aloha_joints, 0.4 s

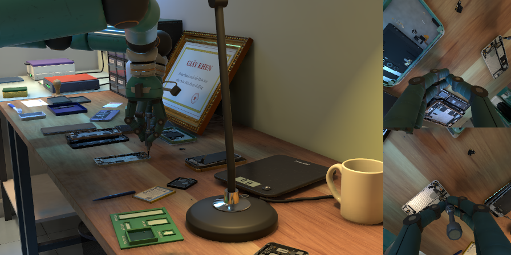R joints 119 54 -95 99 97 -73 109, 515 -103 62, 1 -1 -100, 77 -64 1, 3, tips 0 -9 145, 12 9 146, -12 13 145. L joints 105 33 -73 58 -79 91 -91, 563 42 39, -28 -12 -95, -70 -65 29, 0, tips 0 6 145, 12 -4 146, -12 -3 146. Torso joints 382. Base. Camera 71 -1256 391, 43 87 -25, 89 -45 -2
[1.837, 0.584, -1.273, 1.018, -1.375, 1.589, -1.588, 0.00, 0.000, 0.006, 0.145, 0.012, -0.004, 0.146, -0.012, -0.003, 0.146, 2.071, 0.941, -1.650, 1.729, 1.693, -1.268, 1.898, 0.02, 0.000, -0.009, 0.145, 0.012, 0.009, 0.146, -0.012, 0.013, 0.145, 0.382, 0.000, 0.000, 0.000]

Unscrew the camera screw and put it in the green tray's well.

[1.840, 0.584, -1.273, 1.019, -1.375, 1.591, -1.587, 0.00, 0.000, 0.004, 0.144, 0.012, -0.002, 0.145, -0.012, -0.002, 0.146, 2.043, 0.951, -1.612, 1.748, 1.670, -1.290, 1.036, 0.00, 0.000, 0.012, 0.134, 0.012, -0.002, 0.141, -0.012, -0.009, 0.135, 0.380, 0.000, 0.000, 0.000]
